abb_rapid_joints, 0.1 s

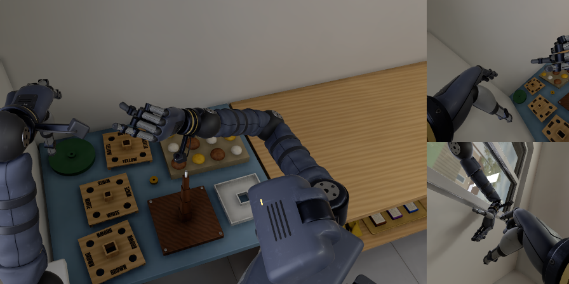R joints 75 35 -49 120 14 -9 -5, 485 26 568, 79 51 35, -61 67 42, 72, tips 15 -12 123, 15 106 124, 6 44 74, -10 40 66, -22 39 60. L joints 108 26 -34 72 81 -99 4, 550 141 594, 24 -24 -94, -67 67 -34, 96, tips 15 12 123, 21 -106 124, 4 -106 125, -13 -107 122, -28 -104 102. Torso joints 701. Base. Camera -2 390 1199, 36 -53 -77, -78 -63 7
T_ROB_R: MoveAbsJ [75.4,34.9,-49.0,120.4,13.9,-9.2,-5.0], vmax, fine, tool0;
T_ROB_R: g_MoveTo 71.9;
T_ROB_R: Set_thumb [15.1,-12.3,123.0];
T_ROB_R: Set_index [15.3,105.6,123.7];
T_ROB_R: Set_middle [6.4,43.7,74.2];
T_ROB_R: Set_ring [-9.7,39.8,66.5];
T_ROB_R: Set_little [-21.6,39.4,59.8];
T_ROB_L: MoveAbsJ [108.1,26.0,-33.9,71.6,81.3,-98.9,3.7], vmax, fine, tool0;
T_ROB_L: g_MoveTo 96.0;
T_ROB_L: Set_thumb [15.0,12.0,123.1];
T_ROB_L: Set_index [21.1,-105.7,124.2];
T_ROB_L: Set_middle [4.0,-106.2,125.3];
T_ROB_L: Set_ring [-12.6,-106.9,121.5];
T_ROB_L: Set_little [-28.1,-104.4,102.2];
Set_torso [701.4];
Set_base [0.0,0.0,0.0];

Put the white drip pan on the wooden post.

T_ROB_R: MoveAbsJ [65.0,37.1,-43.5,123.0,26.9,-24.4,2.4], vmax, fine, tool0;
T_ROB_R: g_MoveTo 71.8;
T_ROB_R: Set_thumb [14.9,-12.0,123.1];
T_ROB_R: Set_index [15.4,105.7,124.1];
T_ROB_R: Set_middle [6.4,43.6,74.9];
T_ROB_R: Set_ring [-9.7,39.8,66.4];
T_ROB_R: Set_little [-21.5,39.5,59.7];
T_ROB_L: MoveAbsJ [108.0,26.1,-33.9,71.7,81.3,-98.9,3.7], vmax, fine, tool0;
